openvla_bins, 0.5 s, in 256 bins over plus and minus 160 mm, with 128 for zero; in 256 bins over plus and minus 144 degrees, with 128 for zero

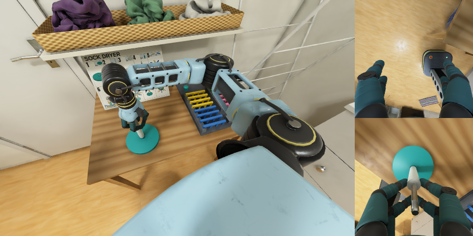R -163 26 494, -1 56 83, 46 -73 50, 18, tips 19 -17 130, 19 17 131, -19 5 126, -19 -4 126. L -483 251 230, 0 59 81, 79 -50 36, 112, tips 19 66 131, 19 -66 131, -19 -66 131, -19 66 131. Base. Head -38 54. Camera 571, 0 -59 -81

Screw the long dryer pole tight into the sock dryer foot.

115 133 125 128 157 168 7 128 128 128 128 128 128 128 128 128 128 128 128 128 128 128 128 128 128 255 128 128 128 128 128 128 128 128 128 128 128 128 128 128 128 128 128
